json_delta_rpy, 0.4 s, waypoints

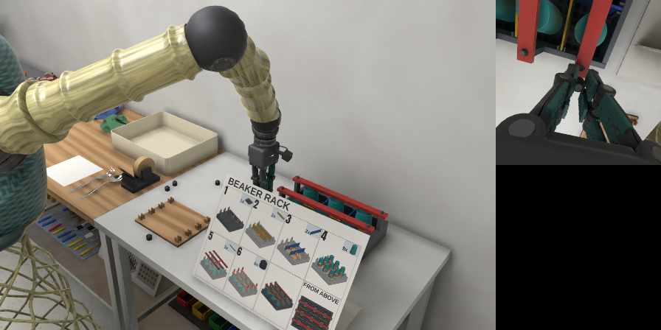R 728 -315 152, 0 0 -100, -97 -23 0, 13. Camera -37 -1252 926, 52 69 -50, 80 -59 2

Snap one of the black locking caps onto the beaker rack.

{"arm": {"position": {"x": 2.8, "y": -15.7, "z": 3.4}, "rotation": {"roll": -0.4, "pitch": 0.0, "yaw": 0.0}, "grip": 0.00}}
